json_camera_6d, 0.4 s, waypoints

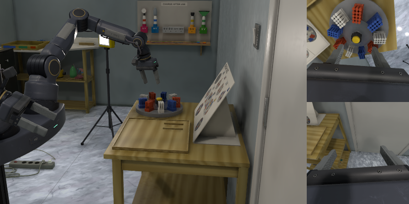R -294 58 954, 86 46 21, 7 30 -95, 110. L -9 -106 1758, 26 87 42, -79 -6 61, 70. Base. Camera 591, 0 -95 -30
{"right": {"position": [-0.294, 0.058, 0.954], "rotation": [0.503, -0.833, -0.231, 0.067, 0.303, -0.951], "gripper": 0.110}, "left": {"position": [-0.009, -0.106, 1.758], "rotation": [-0.553, 0.493, -0.672, -0.792, -0.058, 0.608], "gripper": 0.070}, "base": [0.000, 0.000, 0.000]}

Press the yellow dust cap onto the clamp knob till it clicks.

{"right": {"position": [-0.294, 0.058, 0.954], "rotation": [0.503, -0.833, -0.231, 0.067, 0.304, -0.950], "gripper": 0.110}, "left": {"position": [-0.041, -0.112, 1.738], "rotation": [-0.522, 0.583, -0.622, -0.772, -0.014, 0.635], "gripper": 0.070}, "base": [0.000, 0.000, 0.000]}
